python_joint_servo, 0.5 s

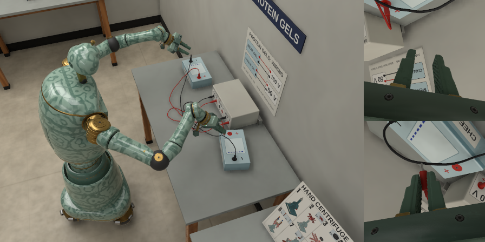R joints 87 55 -62 95 70 -100 33, 679 -407 171, 63 -34 -70, -30 72 -62, 10. L joints 94 35 -63 71 87 -60 -8, 781 196 219, 73 -39 -57, 65 65 39, 27. Torso joints 205. Base. Camera 53 -1276 1495, 27 59 -76, 90 -43 -1
right.servo_j([1.514, 0.952, -1.085, 1.660, 1.229, -1.746, 0.578])
right.gripper.move(0.010)
left.servo_j([1.635, 0.611, -1.095, 1.244, 1.510, -1.044, -0.142])
left.gripper.move(0.027)
torso.move(0.205)
base.move(0.000, 0.000, 0.000)

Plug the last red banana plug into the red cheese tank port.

right.servo_j([1.408, 0.885, -1.012, 1.543, 1.080, -1.402, 0.926])
right.gripper.move(0.000)
left.servo_j([1.637, 0.612, -1.094, 1.246, 1.511, -1.046, -0.140])
torso.move(0.204)
